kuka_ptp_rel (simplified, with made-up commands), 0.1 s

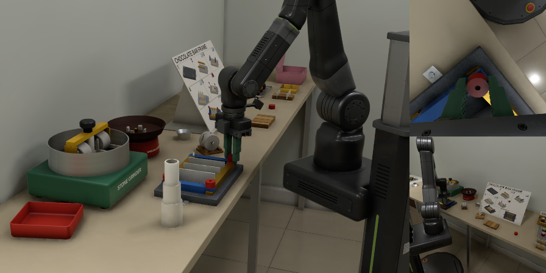R joints -76 27 116 0 38 166, 205 303 56, 0 0 -100, -100 2 0, 26. Torso joints 408. Base. Camera -958 1314 639, 75 -58 -32, -61 -79 1

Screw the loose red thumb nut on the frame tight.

PTP_REL {A1 -0.04, A2 0.03, A3 -0.09, A4 -0.06, A5 0.05, A6 0.26}
GRIP(0.3)
